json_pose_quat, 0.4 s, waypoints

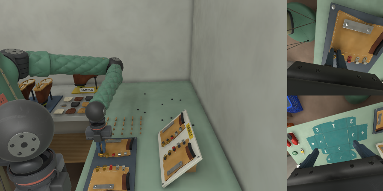R 548 -541 323, 0 0 -100, 0 100 0, 110. L 498 33 32, 0 0 -100, 100 0 0, 10. Base. Camera 734 -809 707, -3 90 -43, 100 1 -4
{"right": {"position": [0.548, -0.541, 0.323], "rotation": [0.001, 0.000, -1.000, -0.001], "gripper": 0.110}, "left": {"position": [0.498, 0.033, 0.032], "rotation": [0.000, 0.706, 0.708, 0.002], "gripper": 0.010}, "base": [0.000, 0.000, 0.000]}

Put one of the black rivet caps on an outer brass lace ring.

{"right": {"rotation": [0.001, 0.000, -1.000, 0.000]}, "left": {"position": [0.499, 0.033, 0.031], "gripper": 0.025}}
